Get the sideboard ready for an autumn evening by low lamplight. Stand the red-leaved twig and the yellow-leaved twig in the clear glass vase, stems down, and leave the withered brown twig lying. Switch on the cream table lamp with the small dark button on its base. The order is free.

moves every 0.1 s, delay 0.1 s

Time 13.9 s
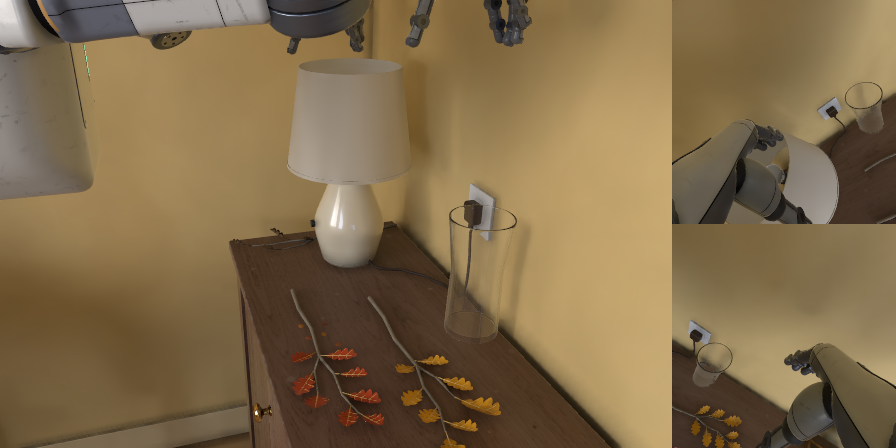C524 R535517429500600500595500530096t515488623i521606624m504606625r487607622l472604602e495498362 L494529509501600501404501471096t515512623i521394624m504394625r487393622l472396602e420521526

hold
R500501500
R500504500e500504500 L500499500e502502500
R500508500e500508500 Le505505500
R500511500e500511500 Le507507499
R500513500e500514500 Le508508499
R500516500e500517500 Le508508499
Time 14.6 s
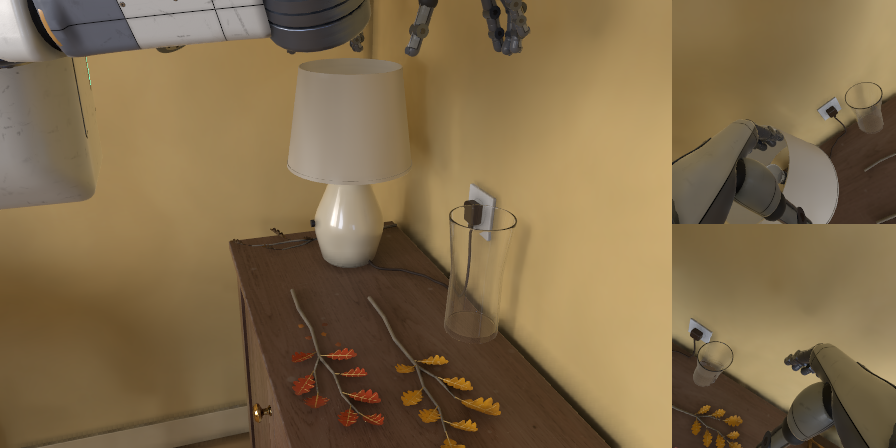C524 R535520429500600500595500530096t515488623i521606624m504606625r487607622l472604602e495501362 L494529509501600500404501471096t515512623i521394624m504394625r487393622l472396602e422523526

R500518500e500519500 Le510510498
R500519500e500519500 L501499500e510510498
R500520500e500520500 L501500500e510509498
R500519500e500519500 Le509509498
R500518500e500518500 Le509509498
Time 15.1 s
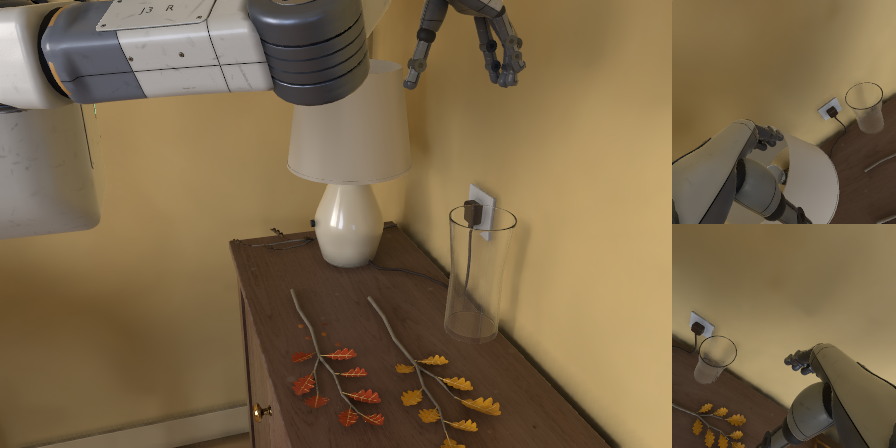C524 R535531429500600500595500530096t515488623i521606624m504606625r487607622l472604602e495512362 L494529509501600500404501471096t515512623i521394624m504394625r487393622l472396602e427528525

R500516500e500516500 Le508508498
R500514500e500514500 L500501500e507506498
R500511500e500511500 Le504504499
R500507500e500508500
R500504500
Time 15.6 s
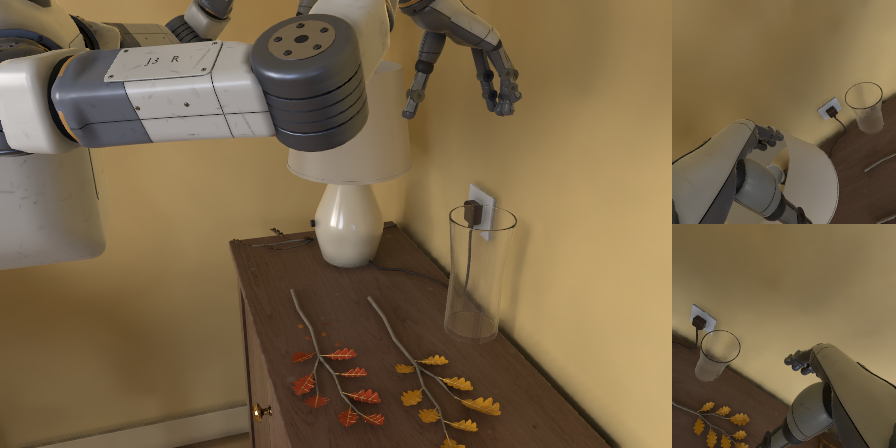C524 R535539429500600500595500530096t515488623i521606624m504606625r487607622l472604602e495520362 L494529509500600501404501471096t515512623i521394624m504394625r487393622l472396602e431532524

hold
hold
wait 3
Ri499500500m500490500r500497501
Ri497500500m500466493r500476499l501488505
Ri495500500m501445471r501442481l504457504
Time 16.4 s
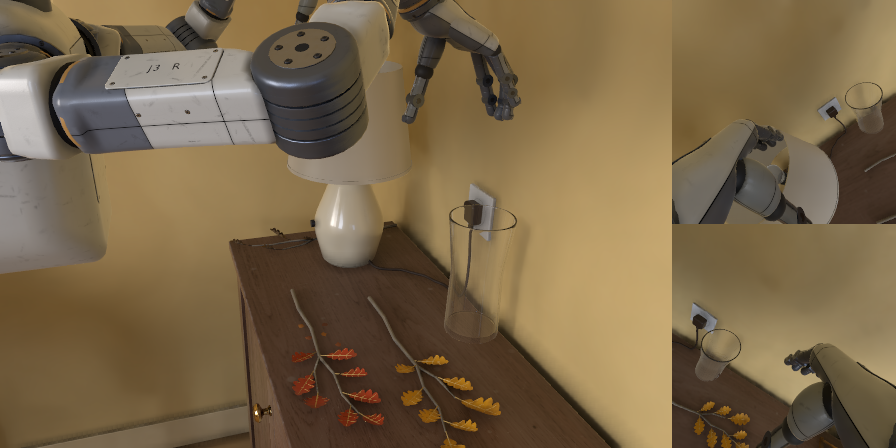C524 R535540429500600500595500530096t515488623i521606624m504604625r487606622l472604602e495521362 L494529509501600501404501471096t515512623i521394624m504394625r487393622l472396602e431532524

Ri495500500m502451457r502440455l507437480
Rm501473462r503462450l506450456
Rl503478458
Rm501497492r501499489l500498476
Rm501500495r500500498l500501494
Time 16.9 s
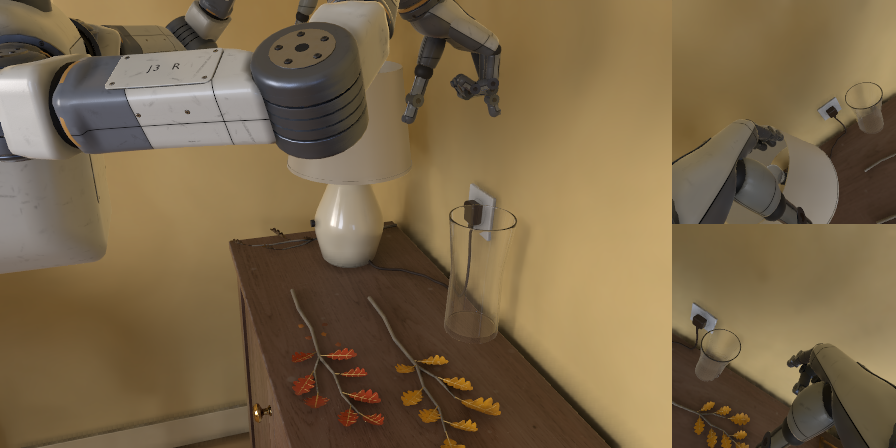C524 R535540429500600500595500530072t515488623i515605624m506544580r490539572l479537568e495521362 L494529509501600501404501471096t515512623i521394624m504394625r487393622l472396602e431532524

Rr500501496l500501496
Rm500501497
hold
hold
hold
hold
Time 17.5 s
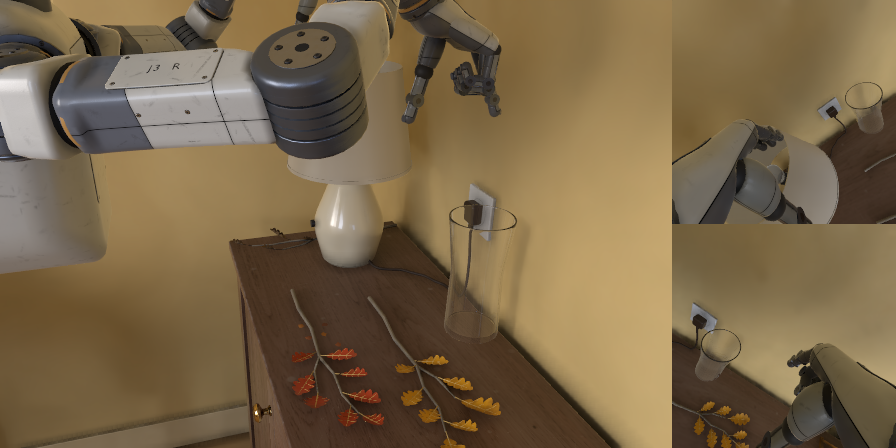C524 R535540429500600500595500530072t515488623i515605624m506544574r490540567l478539560e495521362 L494529509501600501404501471096t515512623i521394624m504394625r487393622l472396602e431532524

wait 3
R495510503t500511501i500484500
R489522507499501500500i500483498
R484533509t500513501i500485495
R481539511499501501500t500510496i501486483
R479544512t500512490i501488486
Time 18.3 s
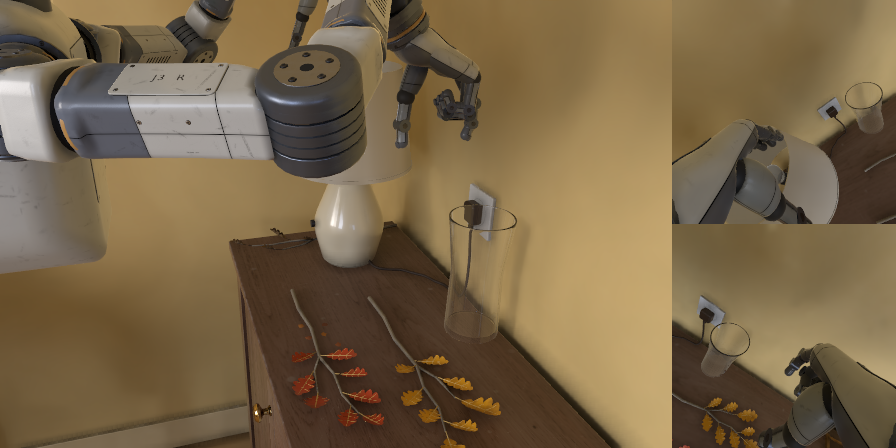C524 R530550432500600499596500529049t515501624i515586621m506544574r490540567l478539560e495525361 L494529509501600501404501471096t515512623i521394624m504394625r487393622l472396602e431532524

R478546513499501501500t500513483i501490490
R477546513499502501500t501510486i501491498
R477546513t501511491i501489499
R477546512500501500500t501510497i501495500
R477547511t501512499i500496500
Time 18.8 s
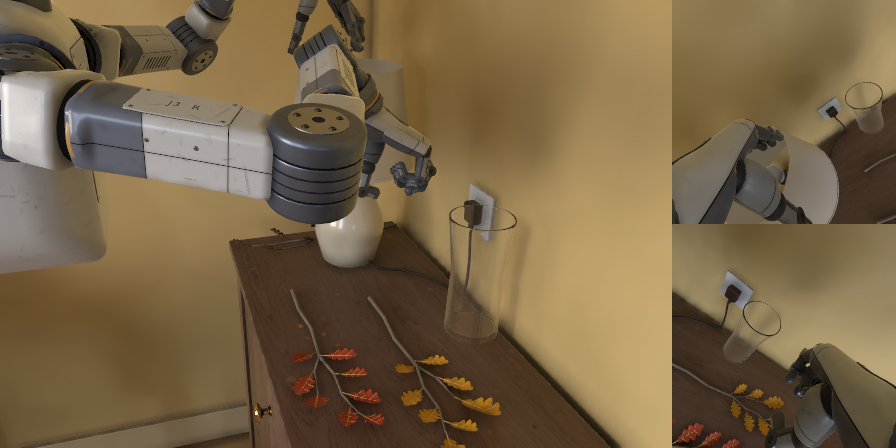C524 R519573438499600498596502527024t516518607i517569608m506544574r490540567l478539560e495536364 L494529509501600501404501471096t515512623i521394624m504394625r487393622l472396602e431532524

R477547511500501501500t500503499i501496498m500500499r500500499l501500499
R477546511t500498500i500498500m500500501l501500500e493528512
R477547511500501500500t500499500m500500501
R477547510t501502500m500500501
R478548509500501499500t501504500
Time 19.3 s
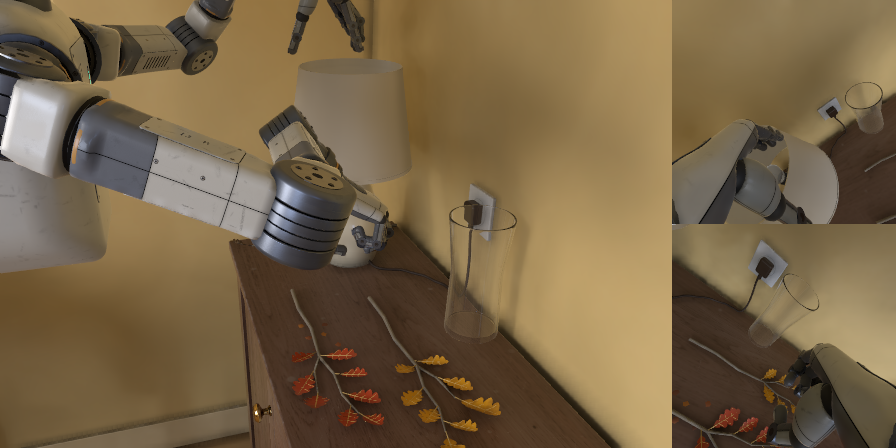C524 R505601445498600498597502524014t517525606i517565608m506544574r490540566l479539559e492551370 L494529509501600501404501471096t515512623i521394624m504394625r487393622l472396602e431532524

R479548509501501499500t500504499i501495498m500500499e491520513
R480548508t501511496i502488495m500500497r500500497l500500498e494512516
R483547507501501500500t500502499i500498499m500500499r499500500l499500500e497505519
R487541505501502499500t500499501i499505502m500500501r500500501l500500501e497504518
R492531503e494508511
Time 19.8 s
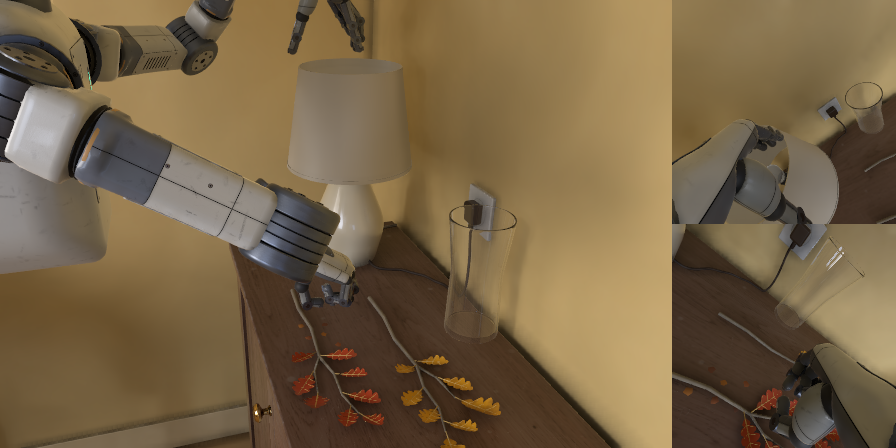C524 R494627449499600499597501523003t518533604i519559605m506543573r490540565l478539559e488559379 L494529509501600501404501471096t515512623i521394624m504394625r487393622l472396602e431532524

R496518501e495507504
R499505500501500500500e499502500
hold
hold
R497518504
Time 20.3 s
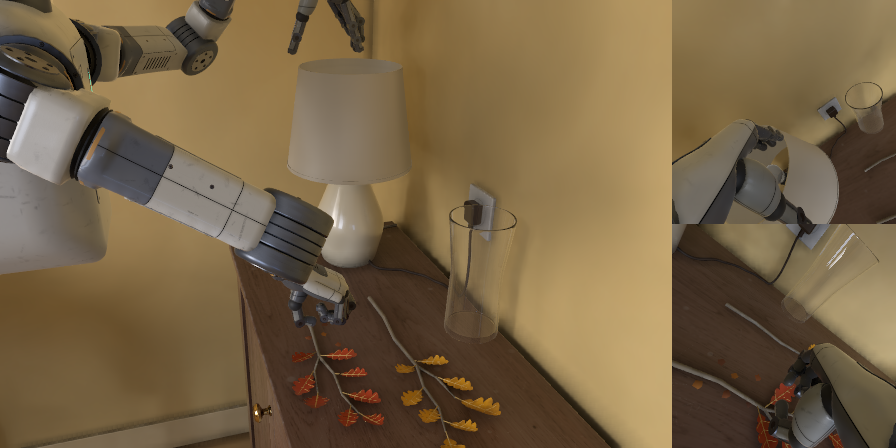C524 R493634450500600500598500522009t517530606i517565608m506543574r490540566l479539560e486562382 L494529509501600501404501471096t515512623i521394624m504394625r487393622l472396602e431532524

R494536508
R494537507
R497527504e490508513
R499519502e495503511 L500500500
R500513501e497502507
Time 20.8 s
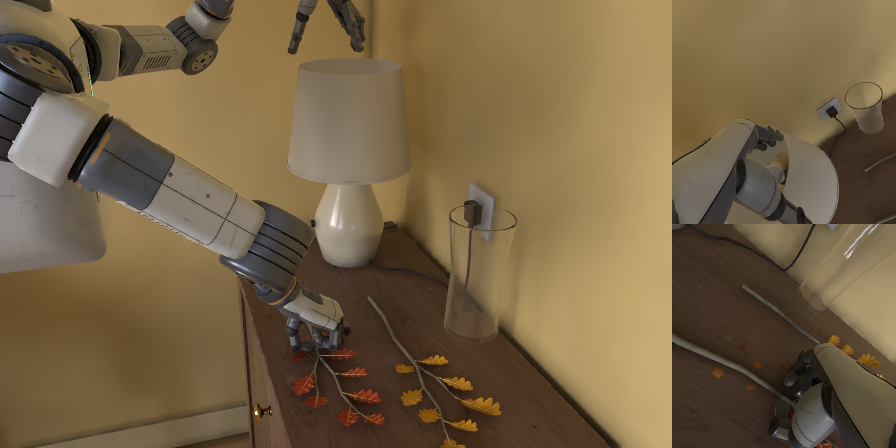C524 R491649453500600500598500522009t517530606i517565608m506543574r490540566l479539560e481568388 L494529509501600501404501471096t515512623i521394624m504394625r487393622l472396602e431532524

hold
R498507499
Rt501499502
Ri500501503
Rt501503502i500497502
Rt500504501
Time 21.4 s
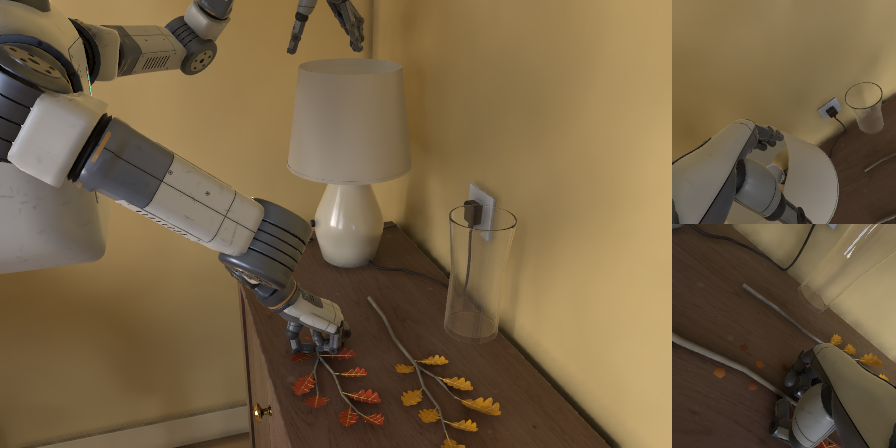C524 R491649453501600501598499521008t517530605i518564606m506543574r490540566l479539560e481567389 L494529509501600501404501471096t515512623i521394624m504394625r487393622l472396602e431532524

Ri500496501
Ri500496501
hold
Rt500502501i500496501
Rt500497501
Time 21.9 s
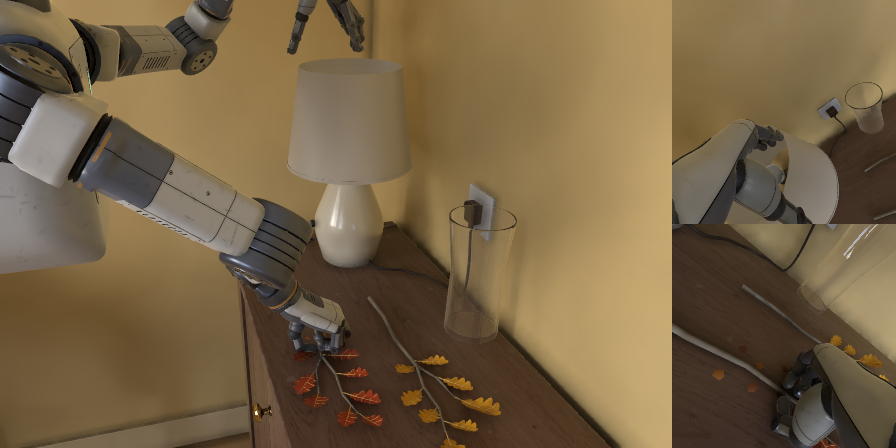C524 R492649453501600501598499521003t517534605i518561607m506543574r490540566l479539560e481567389 L494529509501600501404501471096t515512623i521394624m504394625r487393622l472396602e431532524

hold
Rt501497501i500501501
Rt501503500i500498500m500500499r500500499l500500499
Rt501507498i501494498m500500497r500500497l500500497
Rt502510496i502491496l501500497
R497505498i501492497m500500497r500500497
